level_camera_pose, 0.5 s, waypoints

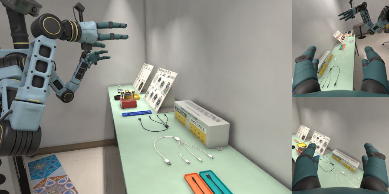R -121 -46 717, 67 7 73, 73 -19 -66, 112, tips 19 -66 131, 19 66 131, -19 66 131, -19 -66 131. L -285 53 1138, 50 7 -86, -81 37 -45, 112, tips 19 66 131, 19 -66 131, -19 -66 131, -19 66 131. Base. Camera 430, -1 25 97, 100 3 0
R470489429567507573573481434112t500500500i500500500m500500500r500500500 L429513535550507414419537455112t500500500i500500500m500500500r500500500 B500500500

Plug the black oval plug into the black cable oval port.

R472489430567507574573482435112 L431514535550507414418536455112 B608493468
